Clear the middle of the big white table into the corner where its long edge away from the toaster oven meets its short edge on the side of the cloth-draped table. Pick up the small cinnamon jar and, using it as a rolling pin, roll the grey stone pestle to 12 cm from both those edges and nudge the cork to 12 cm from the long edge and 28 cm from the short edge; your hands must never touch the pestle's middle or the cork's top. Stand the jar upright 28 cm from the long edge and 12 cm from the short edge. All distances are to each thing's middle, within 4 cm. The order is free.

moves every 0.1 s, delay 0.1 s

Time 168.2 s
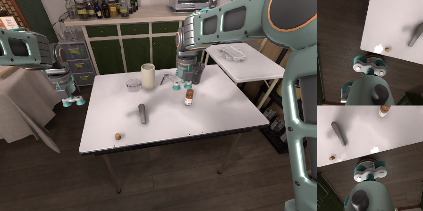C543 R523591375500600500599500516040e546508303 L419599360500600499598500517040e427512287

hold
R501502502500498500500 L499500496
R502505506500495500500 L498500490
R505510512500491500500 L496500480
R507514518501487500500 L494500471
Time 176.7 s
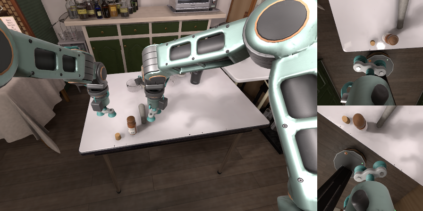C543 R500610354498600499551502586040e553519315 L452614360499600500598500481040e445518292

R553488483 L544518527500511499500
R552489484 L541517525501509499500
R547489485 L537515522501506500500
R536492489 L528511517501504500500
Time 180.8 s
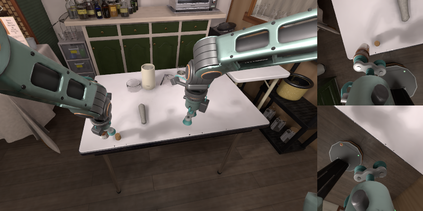C543 R528604345499600498551502586040e578512305 L447624347485595529592524469000e445511286

L500512500
L500518501500501499500
L500521501e499514513
L503516501e495512511
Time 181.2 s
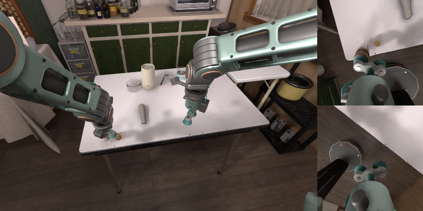C543 R528604345499600498551502586040e578512305 L447630347484594530592525469000e446514289

L507508502499500498500e492508508
L510502503e495505505
L511501503e498504504
L512500503e498504503
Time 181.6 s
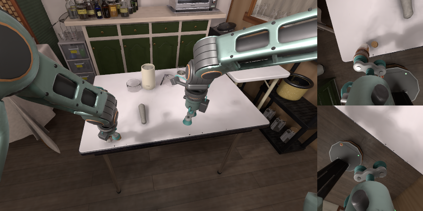C543 R528604345499600498551502586040e578512305 L450634349484594530592526470000e447518293

L514500504e496505504
L519500505e496507506
L524499507e500508506
L527499508e502510507
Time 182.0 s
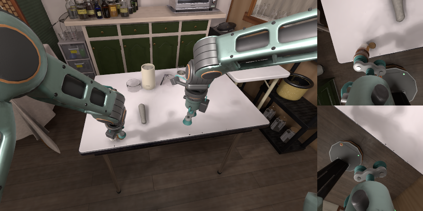C543 R528604345499600498551502586040e578512305 L457634350484594530592526470000e448519293

L528500509e501512509
L528500509e499513510
L527500508e500513510
L522499507e501511508
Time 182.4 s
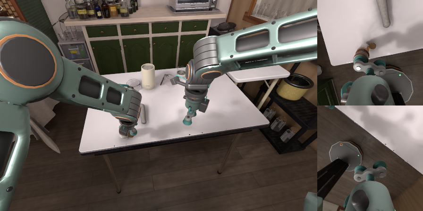C543 R528604345499600498551502586040e578512305 L469633354484594530592526470000e450523296

L516500505e499510507
L509500502e496507505
Le495503503
L500499500e495501502
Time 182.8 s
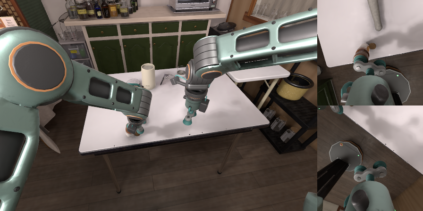C543 R528604345499600498551502586040e578512305 L475633355484594530592526470000e452527298

Le495501502
Le495501502
Le495501502
L499499500
L496493498
L492485498499502497500
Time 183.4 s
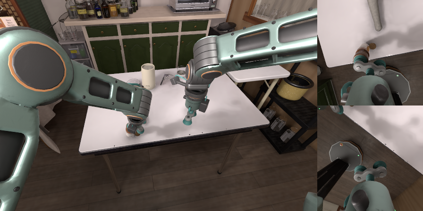C543 R528604345499600498551502586040e578512305 L475633355484594530592525470000e452527298

L494475504499505494500
L500470513499508490500
L509478529499511487500
L518491543500514486500
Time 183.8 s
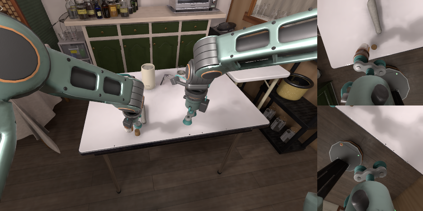C543 R528604345499600498551502586040e578512306 L473623359493595531591519463000e444522296

L523499550500515485500
L525500550500515485500
L523499547500514485500
L521499543500513486500
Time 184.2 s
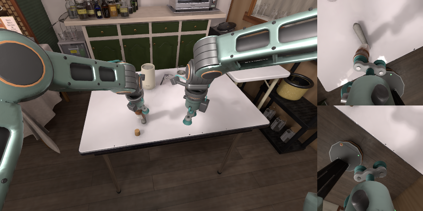C543 R528604345499600498551502586040e578512305 L482622376513594530585505447000e442530302

L516499534500511488500
L511500522500508491500
L507500511
L503500504
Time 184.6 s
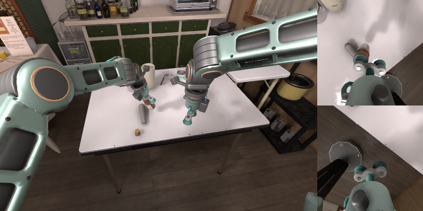C543 R528604345499600498551502586040e578512305 L489621391531591528576494436000e443543308

hold
L501500500498502498500
hold
L500500499
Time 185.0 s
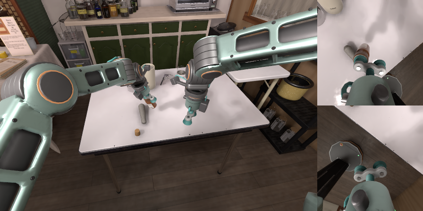C543 R528604345499600498551502586040e578512305 L490621392532591528576493435000e443545309

hold
hold
hold
hold
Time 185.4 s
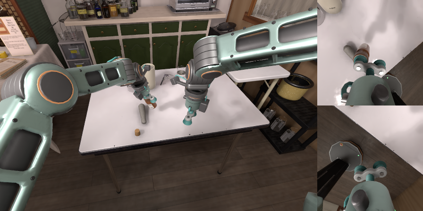C543 R528604345499600498551502586040e578512305 L490621392532591527575493435000e443545309

L498508500497501499500
L496516500497501500500
L495523500496501501500
L493524500496501501500
L492517500496502502500
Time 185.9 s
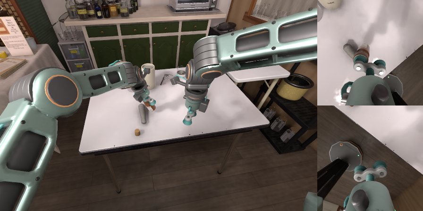C543 R528604345499600498551502586040e578512305 L488627392530592525576493435000e445549310

L490508499496503502500
L489501499496504503500
L488500500496506504500
L487500500496508504500
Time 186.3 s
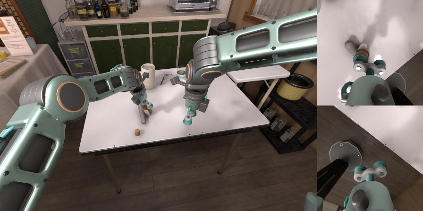C543 R528604345499600498551502586040e578512305 L484631392525595521574495433000e446552311

L486500500496510504500
L486499499496510505500
L486500499496510505500
L486500499496510505500
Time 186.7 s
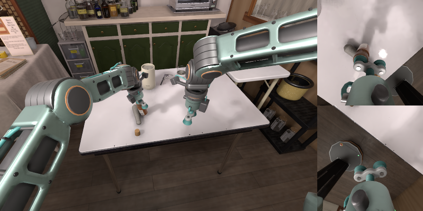C543 R528604345499600498551502586040e578512305 L479632392518597515566500425000e448554311

L486500499495510504500
L486500498495509504500
L487500498495509504500
L487500497494510505500
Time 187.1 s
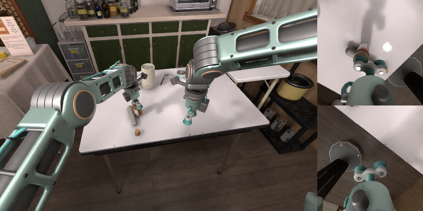C543 R528604345499600498551502586040e578512305 L472632392511599509554502416000e450556311

L486500497494510505500
L486500497494510504500
L486500497494509504500
L486500496494509503500
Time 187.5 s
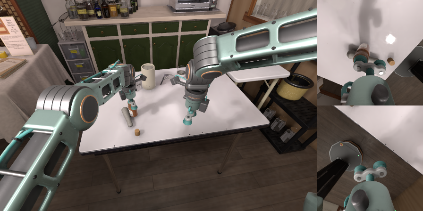C543 R528604345499600498551502586040e578512305 L467632392504600504543502410000e450558312

L487500495495508502500
L487500494496507500500
L487500494497507500500
L486500494498507499500
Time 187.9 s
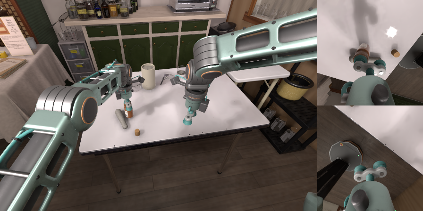C543 R528604345499600498551502586040e578512305 L462632390500600500532500405000e449558312

L486499493498507499500
L487499493497507499500
L488499493497507499500
L487500493497507499500
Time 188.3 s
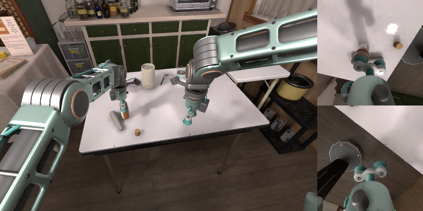C543 R528604345499600498551502586040e578512305 L456632388500600500522500402000e446553311

L487500493498507500500
L488500493498507500500
L488500493497507500500
L488499494497507500500
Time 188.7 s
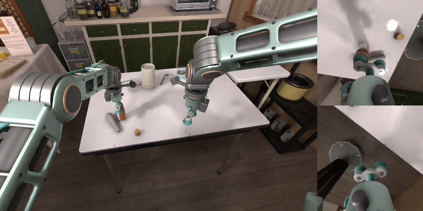C543 R528604345499600498551502586040e578512305 L451632386500600501512501401000e444549310

L488499494497506500500
L489500494497506499500
L490499494497506499500
L490500494497506500500
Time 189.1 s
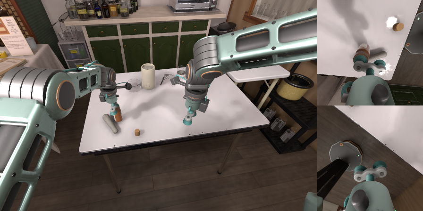C543 R528604345499600498551502586040e578512305 L445632383501600500501500400000e441545309

L491500495498505500500
L492500495498505501500
L492499495497505501500
L493499495497504501500
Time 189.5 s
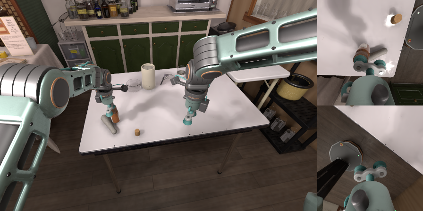C543 R528604345499600498551502586040e578512305 L442632382500600501494501400000e440544308

L493499496497504500500
L493500496497504500500
L494500495497503500500e496497497
L495500496497503501500e497496497
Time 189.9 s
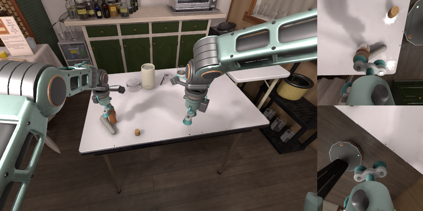C543 R528604345499600498551502586040e578512305 L439632380500600500488500401000e439542308

L495500497497503501500e498498498
L496500497497503501500e500500498
L496500497e500500497
Le500501498
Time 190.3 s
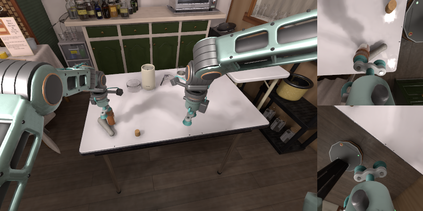C543 R528605345499600498551502586040e578513306 L437633379500600500484500401000e438541308

L499499499497501500500
hold
hold
L500500500498500501500
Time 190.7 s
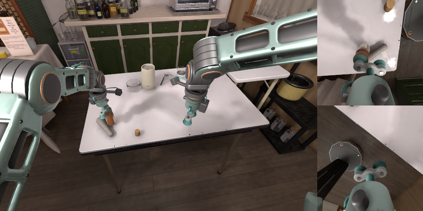C543 R528604345499600498551502586040e578512305 L436632379500600500483500402000e438541307

hold
L503497499
L508493499
L515487495498500497500
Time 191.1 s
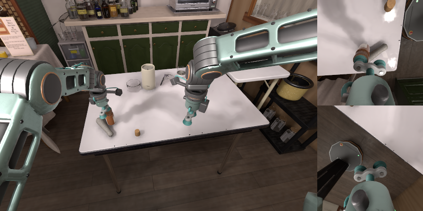C543 R528604345499600498551502586040e578512305 L437632379499600500483500402000e438540307

L521481486498500492500
L524481475498500488500
L526486465499500484500
L528493460499500482500
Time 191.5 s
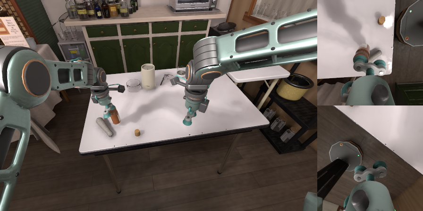C543 R528605345499600498551502586040e578512305 L445626373509600501483503402000e437532303

L530499457499500482500
L530502458499500482500
L529503460499501483500
L524503466498501486500
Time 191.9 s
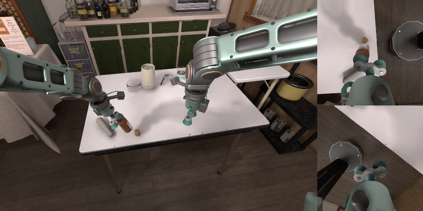C543 R528604345499600498551502586040e578512305 L456624356534594505486510402000e429521296

L516502476498501490500
L510501486498501494500
L505501493
hold
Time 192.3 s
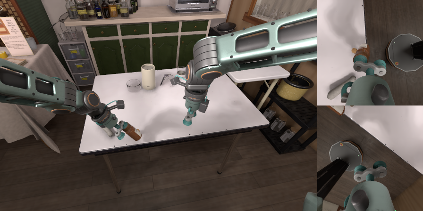C543 R528604345499600498551502586040e578512305 L464625345549587506488513402000e423519293

hold
L500500500498502500500
hold
L500500500498502500500
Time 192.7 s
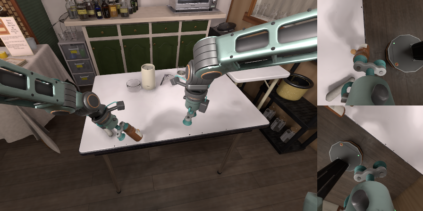C543 R528604345499600498551502586040e578512305 L464625345549587506487514402000e423520293

hold
L500503500
L499508500497502500500
L498515501497503500500
L497520503497503500500
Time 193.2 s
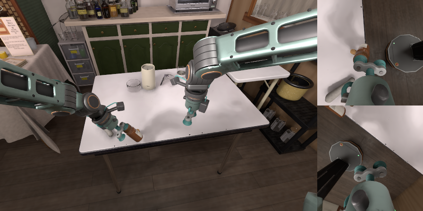C543 R528604345499600498551502586040e578512306 L464628345550587505486513402000e422522295

L497518504
L498511507497502500500
L498504509
L498501510
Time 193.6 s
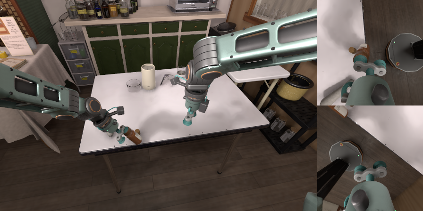C543 R528605345499600498551502586040e578512305 L463634347550586503485512402000e422527298

L498500511498501501500
L498500511
L497500515
L496500520
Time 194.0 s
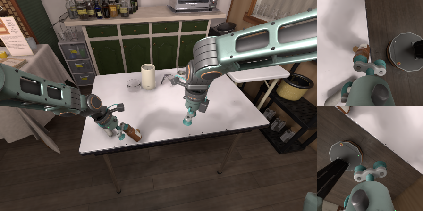C543 R528604345499600498551502586040e578512305 L462634352550587503485512402000e422529300

L495500525
L494500526
L494500524
L495500519
